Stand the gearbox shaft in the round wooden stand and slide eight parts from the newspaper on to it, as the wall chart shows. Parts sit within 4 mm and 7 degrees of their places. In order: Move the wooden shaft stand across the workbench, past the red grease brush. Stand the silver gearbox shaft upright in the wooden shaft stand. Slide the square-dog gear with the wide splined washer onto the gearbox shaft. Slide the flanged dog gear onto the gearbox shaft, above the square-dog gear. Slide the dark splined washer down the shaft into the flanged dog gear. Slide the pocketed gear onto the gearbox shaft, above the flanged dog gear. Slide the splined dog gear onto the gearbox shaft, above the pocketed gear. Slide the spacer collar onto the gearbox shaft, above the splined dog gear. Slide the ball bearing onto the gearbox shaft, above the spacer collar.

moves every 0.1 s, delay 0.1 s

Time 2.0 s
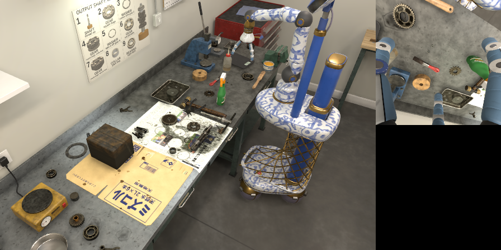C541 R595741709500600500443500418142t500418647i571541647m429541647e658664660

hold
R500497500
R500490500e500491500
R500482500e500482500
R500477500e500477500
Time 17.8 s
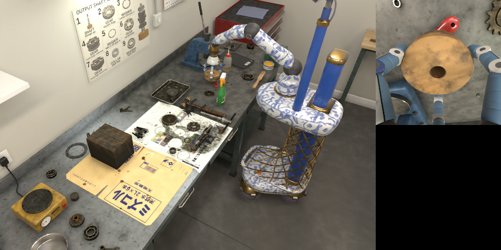C541 R547792725499600500406499466103t500439647i551529648m449529648e593687674

R545499471e521471481
R545499470
R545499470
R545499471
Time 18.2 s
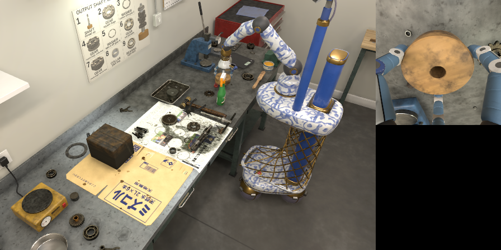C541 R566792712499600500406499466103t500439647i551529648m449529648e602674667

R544499471
R542502472
R538506475
R525517484
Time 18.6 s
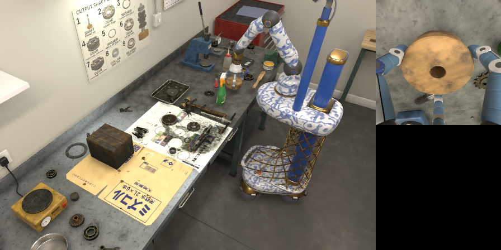C541 R585793699499600500406499466103t500439647i551529648m449529648e616663662

R511526493500500499500
R503524498e482513507
R501516499i468484495
R501507500
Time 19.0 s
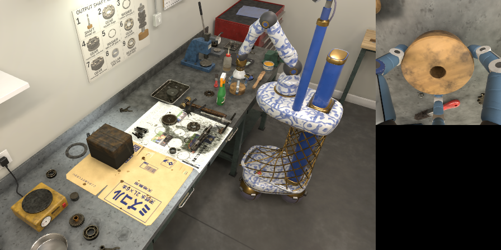C541 R588802697500600500406500466103t500439647i551529648m449529648e610667665

R500502501
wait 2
Rt500511500i483491499m516492499
Rt500501500i500500501m500500501
Rt500499500i501500500m499500500
Rt500498500i501501500m499500500
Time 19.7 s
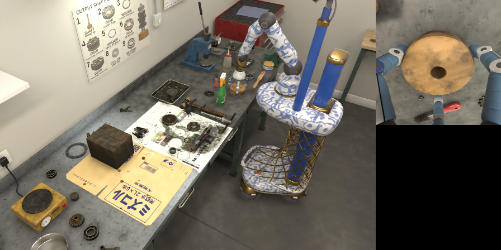C541 R589803697500600500406500466107t500438647i553531648m448530648e610668666

R499501500t500498500i501501500m499501500
Rt500498500i501501500m498501500
R500500500t500493500i506503500m494504500
Rt500494499m494503499
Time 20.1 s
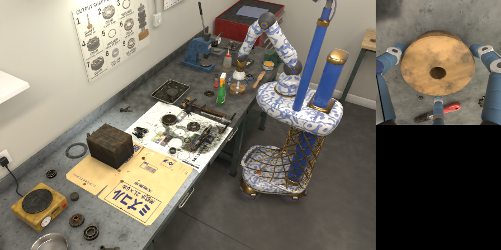C541 R588803697500600500406500466113t500434647i555532648m445532648e610668666

Rt500497499i504502499
Rm498501499
hold
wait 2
R500487500
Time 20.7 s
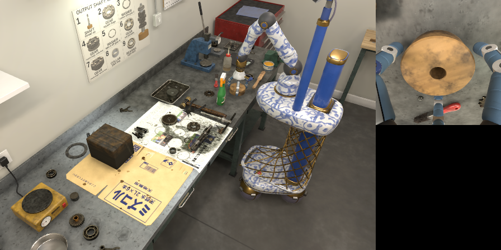C541 R588803697500600500406500466121t500431646i559534647m441534647e610668666

R499476501500499500500t500504501i498499500m502499500
R493472505500496500500t500510501i493496500m507496500
R484475511500493500500t500512500i490494500m510494500
R472484520500489500500i490494500m510494500
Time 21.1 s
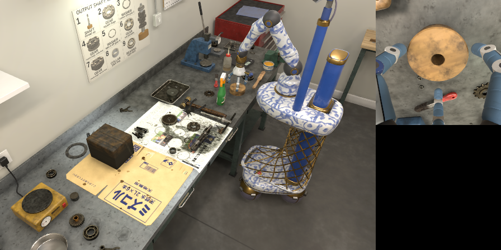C541 R586794698500600500407500462110t500438647i555532647m445532647e615664663

R465493526500485500500t500505500i490494500m510494500
R464501529500484500500t500503500i490494500m510494500
R467504530500485500500t500505500i490494500m510494500
R469505530500486501500t500507500i490494500m510494500e479520516
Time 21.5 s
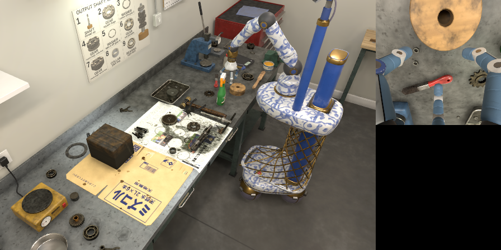C541 R571792711501600500419500442083t500446647i541524647m459523647e608670668

R470505529501486501500t500508500i490494500m511494500
R471506529501486501500t500510500i490495500m510495500
R472506529500486501500t500512500i495498500m505497500
R476505526500488501500t500512500i496498500m503498500
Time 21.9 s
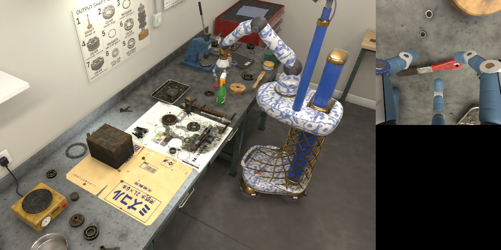C541 R559794723501600500432500426058t500459647i530518647m470517647e600679676

R481504520501491501500t500503499i494496498m506496498
R489502511501495501500t500509497i485491495m515491495
R495501505500498501500t500502500i499499500m501499500
Rt500508499i495497499m505498499
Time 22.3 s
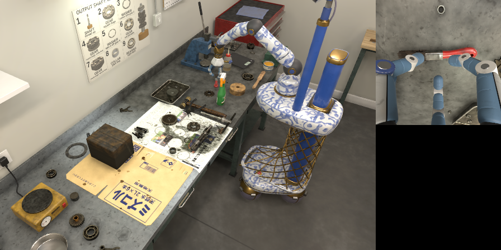C541 R553795729500600500439500421038t500467645i521512644m479512644e597684680

Rt500499501i508504502m492505502
hold
Rt500497501
R501501500
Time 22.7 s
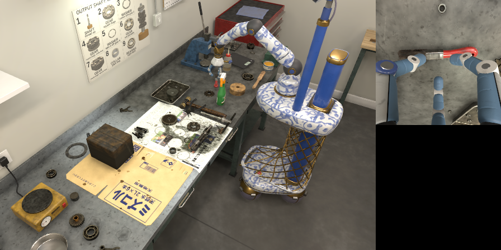C541 R553796729500600500439500421047t500468646i527515646m473516646e597684681

R504508499501499500500
R506515499501498500500
R505518499500498500500
R503517499
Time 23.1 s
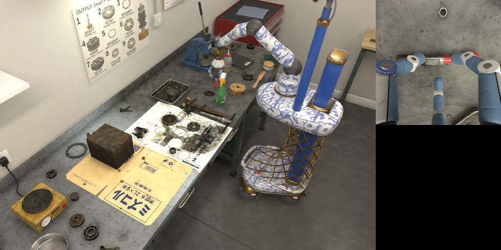C541 R555801729500600500441500419050t500467646i529516646m472517646e597685682

R502515499500499500500
R501513500
R500508500
R500503500
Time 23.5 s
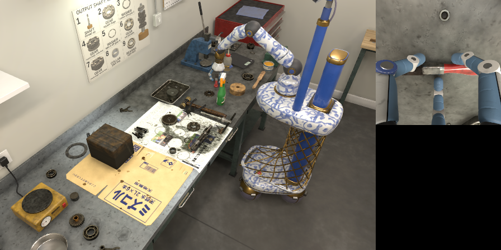C541 R555806729500600500442500419050t500467646i529516646m472517646e595688683

hold
Rt500502500i498500500m502499500
Rt500508500i494497500m506496500
Rt500506500i496498500m504497500
Rt500503499i495497499m505497499
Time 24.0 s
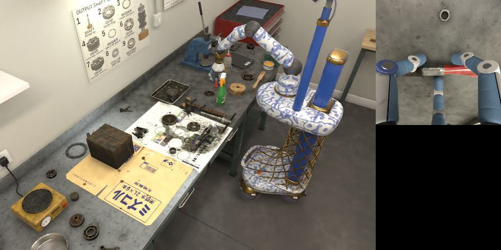C541 R555806728500600500442500419045t500470646i527516646m474515646e595688683

Rt500501500i499500500m501500500
Rt500504501i497498501m503498501
Rt500503501
Rt500503500i497498500m504498500
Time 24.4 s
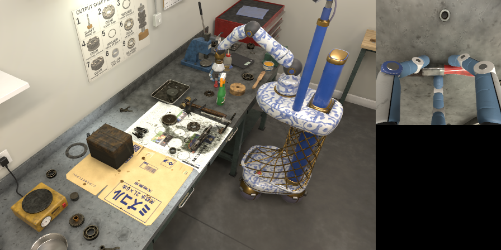C541 R555806728500600500442500419034t500476647i522513647m478512647e595688683

Rt500503499i497498499m504498499
Rt500507498i493496497m507496497
Rt500509497i491494496m510494496
Rt500506497i493496497m508495496
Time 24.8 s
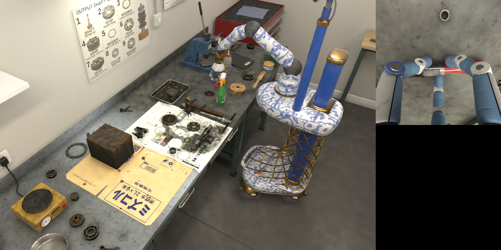C541 R555806728500600500442500419026t500480646i518510645m481511646e595688683

Rt500504498i496499499m506496497
Rt500502499i498502500m504497498
Rt500501500i499503501m503497499
R500500500500501500500t500500501i500504501m503497499
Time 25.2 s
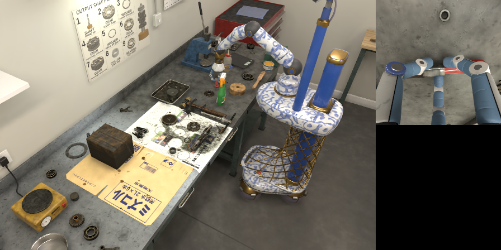C541 R555806728500600500442500419024t500481645i517508645m481511646e595688683

R500500500500505500500m503497499
R500500500500511500500i501503501m502497499
R500500499500515500500t500499500m502498499
R500500498500517500500i501502500m501498499e495502492
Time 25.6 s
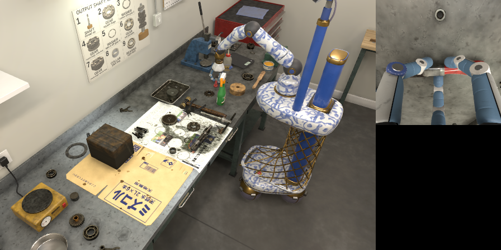C541 R555806728500600500433500425026t500481646i518510646m481511646e595688683

R500499499500519500500m501499499
R500499499500519500500i501501500
R500500499499519500500
R501500499499518500500t500501500i498500500m504498499
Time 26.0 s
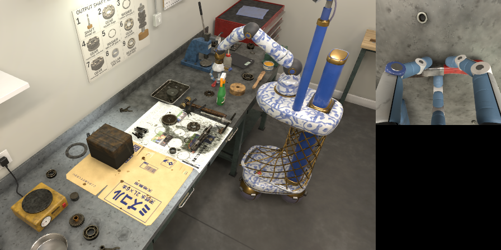C541 R555806728500600500416500446028t500480646i519511646m480511646e593689680

R500499499500515500500t500502499i497499499
R500499499500511500500
R500500499500507500500t500501500i499500500m501500500
Rt500499500i501501500m499500500
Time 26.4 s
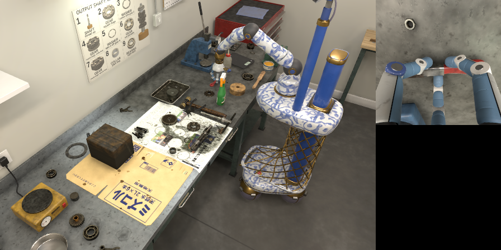C541 R555806728500600500407500464026t500480646i518511646m481511646e592689678

Rt500498500i502501500m498501499
Rt500497500i503502500
Rt500496500i503502500m497501500
Rt500493500i506503500m495503500
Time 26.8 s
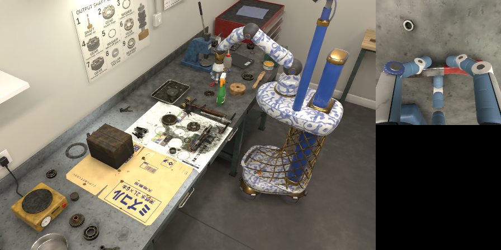C541 R555806727500600500406500465032t500477646i521512646m478512646e592689678

Rt500491501i506504501m494504501
Ri505503501
hold
Rt500499500
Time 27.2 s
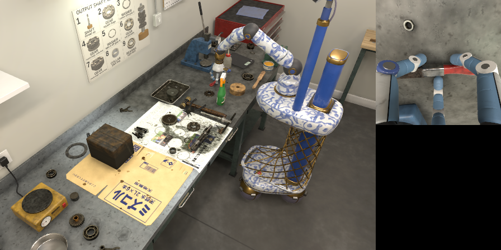C541 R555806727500600500406500465047t500468647i527516647m473516647e592689678

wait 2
R500484499t500501500m501500500
R499468496501499499500e507485486
R493459485503497497500
R486461471504494496500
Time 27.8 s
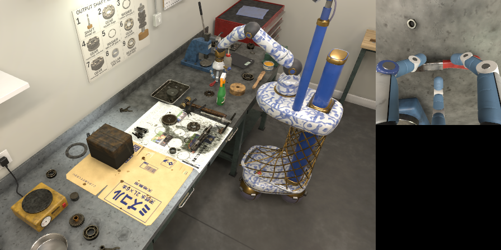C541 R555800727500600501406500465047t500469647i527516647m473516647e594686676

R482466461506492494500
R480471456507492493500
R479474453507492493500
R478474452507491493500e500500459
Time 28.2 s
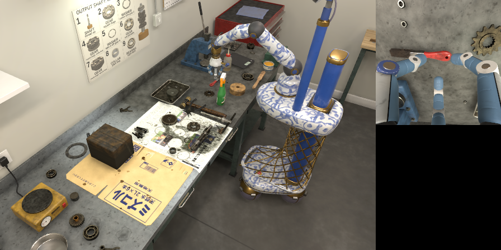C541 R548785713507599509411510456046t500469647i527516647m473516647e596680660

R480476452508491492500
R482479450508491492500
R485483448507490492500
R487487446507490492500
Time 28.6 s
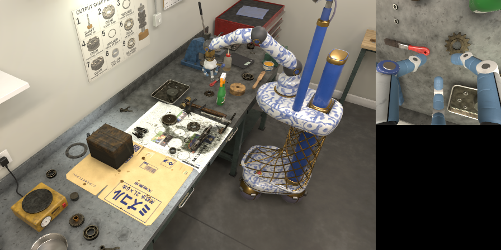C541 R539774690516596523420526446046t500469647i527516647m473516647e596681641

R490492444507491491500
R493496443507491491500e497517467
R497500443506491491500e497519467
R501504443506491490500
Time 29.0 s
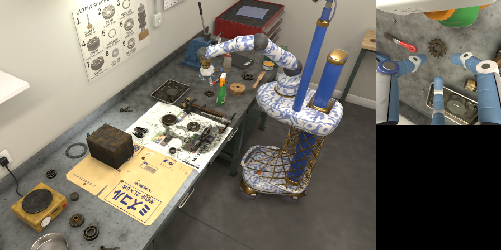C541 R535770670523591534431540440046t500469647i527516647m473516647e596685631

R504509444506492490500
R505512444506492491500
R506513444506492491500
R507513446505493491500
